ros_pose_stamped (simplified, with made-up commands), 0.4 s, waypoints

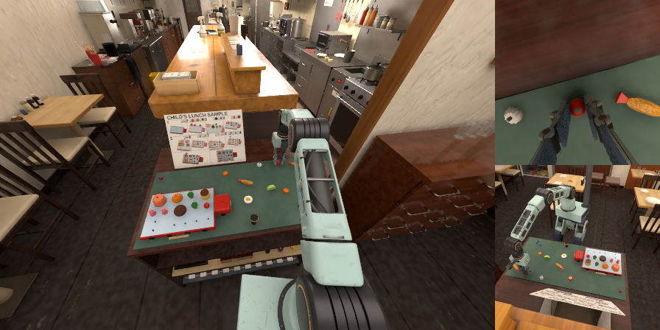R 702 21 43, -1 0 -100, 23 -97 0, 25. Base. Camera 1 142 707, 70 6 -71, 8 -100 0
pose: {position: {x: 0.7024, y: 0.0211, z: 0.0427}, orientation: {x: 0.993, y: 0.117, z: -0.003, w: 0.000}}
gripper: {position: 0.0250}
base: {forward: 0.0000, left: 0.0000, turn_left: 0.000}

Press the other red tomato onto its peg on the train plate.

pose: {position: {x: 0.6682, y: 0.0523, z: 0.0867}, orientation: {x: 0.996, y: 0.085, z: -0.001, w: -0.001}}
gripper: {position: 0.0002}
base: {forward: -0.0001, left: 0.0002, turn_left: 0.000}
